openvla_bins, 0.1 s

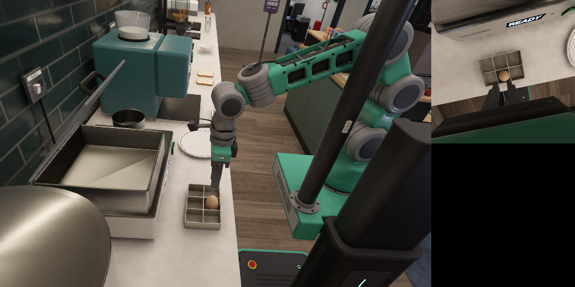R -1 108 756, -12 81 58, -2 -58 81, 21. Camera 1539, 12 -81 -57

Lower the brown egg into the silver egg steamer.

127 134 133 128 128 128 127
